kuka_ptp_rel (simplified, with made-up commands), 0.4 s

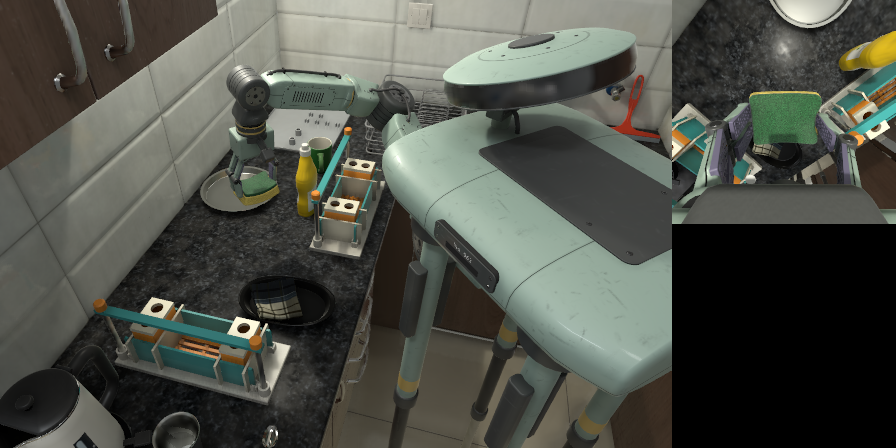R joints 15 109 -65 104 109 -107 88, 579 287 243, 11 2 -99, 12 -99 -1, 80. Torso joints 613. Base. Camera -329 531 907, 68 -34 -65, -45 -89 0

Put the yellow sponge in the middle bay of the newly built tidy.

PTP_REL {A1 17.89, A2 0.31, A3 6.63, A4 7.44, A5 5.98, A6 0.24, A7 -22.07}
GRIP(79.9)
SET_torso({t1 -1.3})
